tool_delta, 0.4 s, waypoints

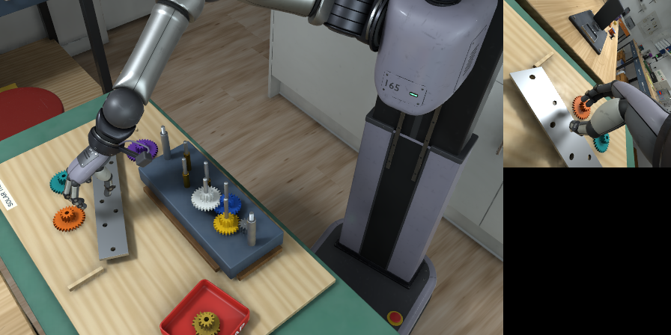R -299 786 644, 0 100 1, -87 1 -49, 37, tips 12 15 104, 20 64 105, 5 64 105, -8 34 55. Base. Camera 1730, 0 74 68, 100 -1 0

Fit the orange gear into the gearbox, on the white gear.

R470559532499500506501t500499500i501501500m500500500r500500499 B500500500
